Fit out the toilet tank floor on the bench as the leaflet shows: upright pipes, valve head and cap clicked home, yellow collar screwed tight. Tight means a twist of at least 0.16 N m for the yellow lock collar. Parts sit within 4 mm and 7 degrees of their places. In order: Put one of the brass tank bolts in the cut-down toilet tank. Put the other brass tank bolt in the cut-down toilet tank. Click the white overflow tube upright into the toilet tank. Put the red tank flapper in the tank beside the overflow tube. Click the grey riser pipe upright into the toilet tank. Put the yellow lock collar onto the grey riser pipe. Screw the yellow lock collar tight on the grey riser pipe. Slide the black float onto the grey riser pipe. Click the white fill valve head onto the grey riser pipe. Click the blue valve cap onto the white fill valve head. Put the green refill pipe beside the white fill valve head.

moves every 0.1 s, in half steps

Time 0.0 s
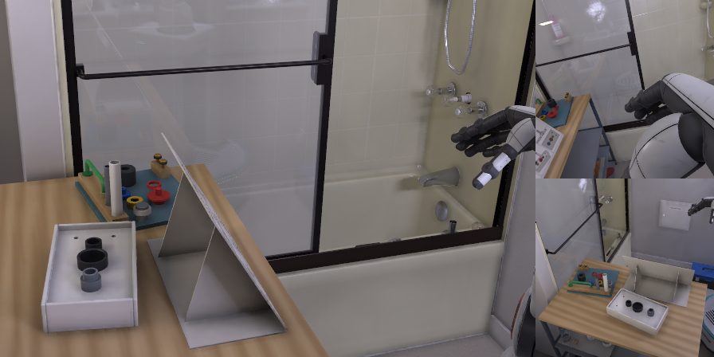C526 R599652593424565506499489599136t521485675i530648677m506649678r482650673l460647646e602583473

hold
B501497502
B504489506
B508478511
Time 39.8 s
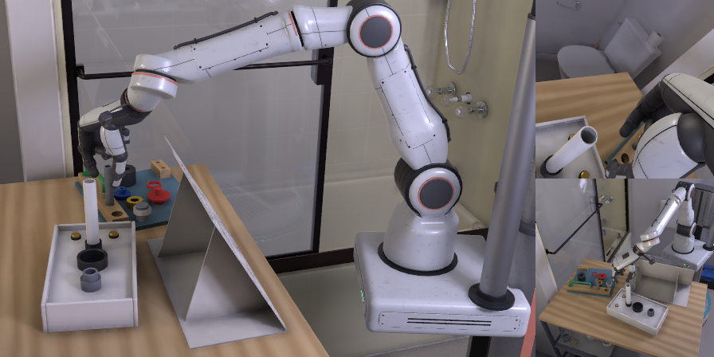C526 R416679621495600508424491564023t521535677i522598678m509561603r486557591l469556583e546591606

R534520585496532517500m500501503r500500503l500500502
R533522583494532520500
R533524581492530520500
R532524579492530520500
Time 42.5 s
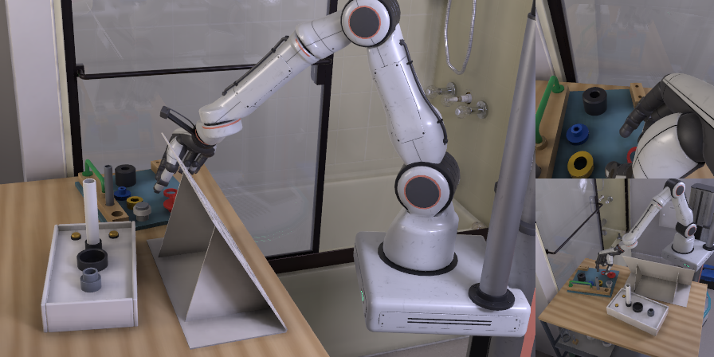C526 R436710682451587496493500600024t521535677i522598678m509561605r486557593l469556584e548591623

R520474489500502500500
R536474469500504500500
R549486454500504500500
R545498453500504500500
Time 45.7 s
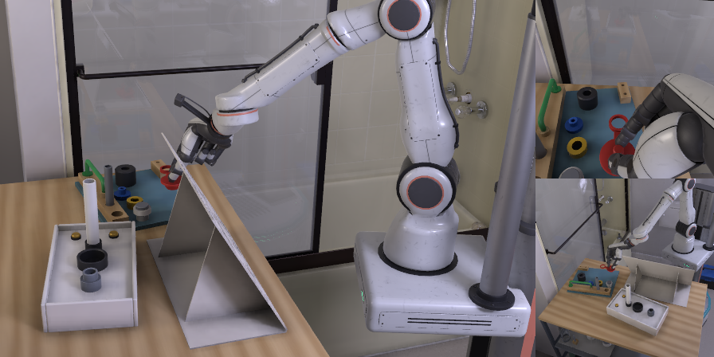C526 R446696670450587499498500600002t521547677i523579679m509562594r486558583l470558576e565584615

R472398469500502500500t502515496i503486495m500501496r499501497l500501497
R467404462500502500500t502517495i503485495r499502498
R461410454498502500500t502519494i503483494m500501497r500502498l500501498
R456416444498502500500t502519494i502482493m500502498
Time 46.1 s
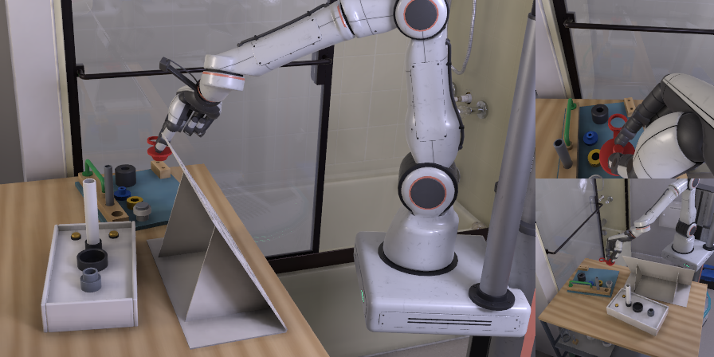C526 R439675662450586500500500600002t522547676i524579679m509563590r486560580l469559573e570583612

R454426435500502500500
R452434427500504500500
R453444419
R453454412498502500500
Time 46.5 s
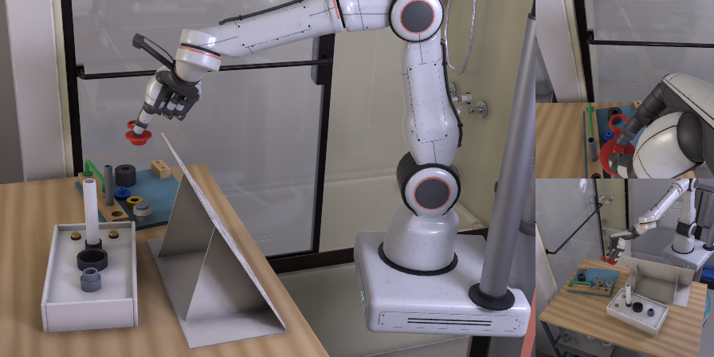C526 R429660646450587501503500600003t522547676i523578678m509564589r486561579l469560572e565584610

R454464408
R457472403498502502500
R463484400498502502500
R467492399498502500500
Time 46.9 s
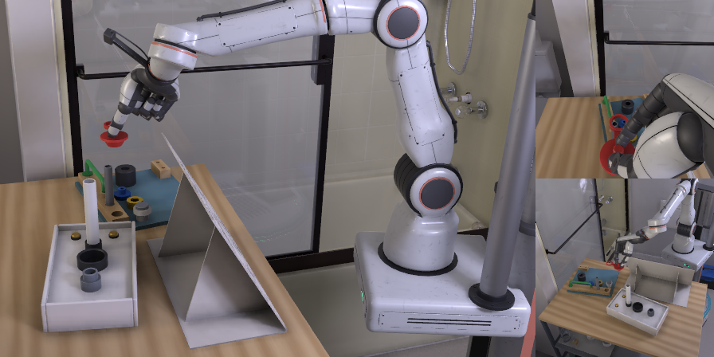C526 R420654625450586502505501600003t522547676i523578678m509564589r486561579l469560572e556587606

R472502396498502500500
R476510397
R483522401498500502500
R489530406498502502500
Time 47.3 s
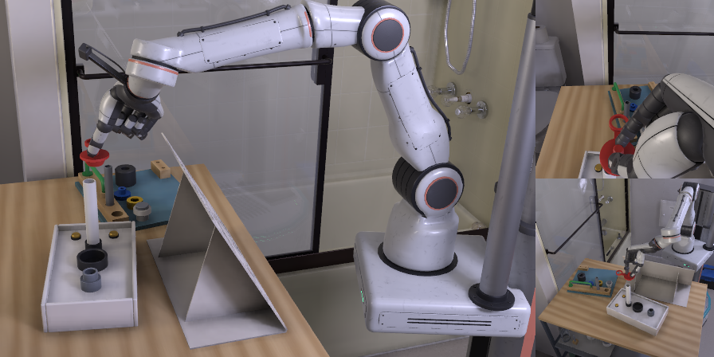C526 R415656603450586503507501600003t522547676i523578678m509564589r486561579l469560572e547591598

R495536423
R499538449
R501534477
R503528493
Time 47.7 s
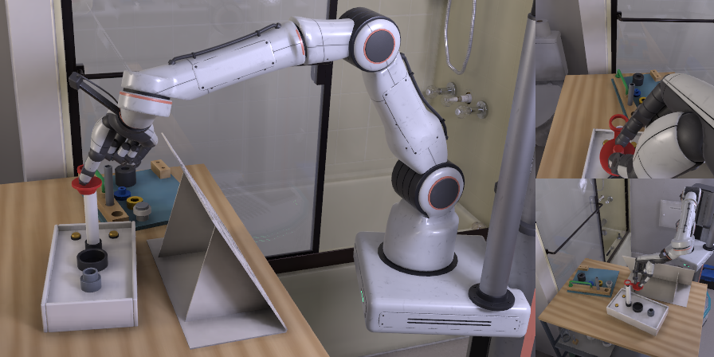C526 R414665590449586503508501600003t522547676i523578678m509564589r486561579l469560572e543594593

R502514502t503517495i503484494
Rt502511497i502490497r499501499
Rt502509498i501492498
hold
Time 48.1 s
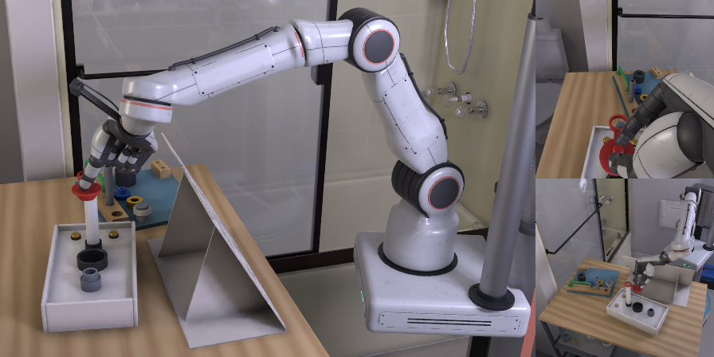C526 R414667590449586503508501600003t522547676i523579679m509564589r486561579l469560572e543594593

Ri501491497
hold
hold
R503496503
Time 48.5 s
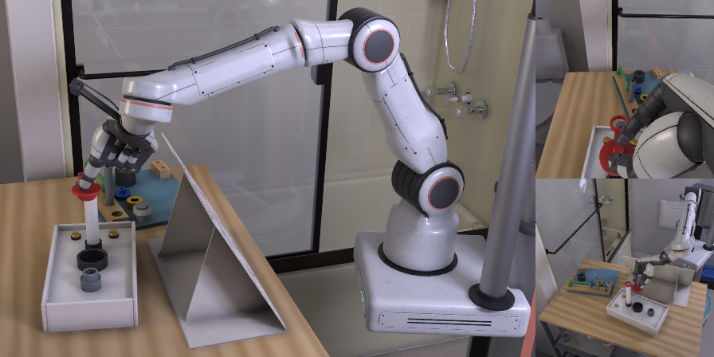C526 R414667590449586503508501600004t522547677i523579679m509564589r485561579l469560572e543594593

hold
R503498503
hold
hold
R502504502504504501500
